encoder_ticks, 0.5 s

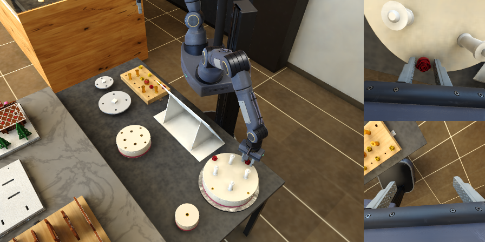R joints 23 5 1 93 -19 74 -18, 375 -423 393, 0 0 -100, 0 -100 0, 110. L joints 85 40 -17 85 21 39 -72, 10 673 92, 0 -1 -100, 63 -77 1, 35. Torso joints 588. Base. Camera 499 1327 1235, -15 -65 -75, -97 23 0
2314,2110,2060,3109,1828,2894,1840,110,3016,2499,1854,3012,2291,2490,1230,35,588,0,0,2048

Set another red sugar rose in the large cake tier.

2314,2110,2060,3109,1828,2894,1840,110,3006,2464,1843,3022,2279,2513,1240,39,588,0,0,2048
